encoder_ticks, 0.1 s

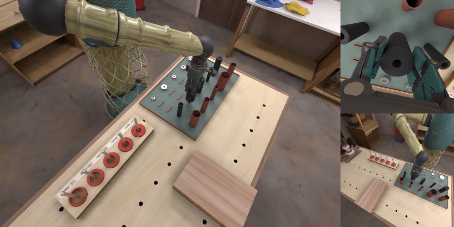R joints 112 16 61 95 -69 -67 -126, 740 68 1053, 0 1 -100, 26 -97 0, 48. Torso joints 740. Base. Camera 1072 -382 1697, -37 35 -86, 63 78 4
3320,2235,2740,3130,1259,1289,613,48,740,0,0,2048

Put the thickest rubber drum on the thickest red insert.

3340,2240,2744,3131,1276,1277,619,39,740,0,0,2048
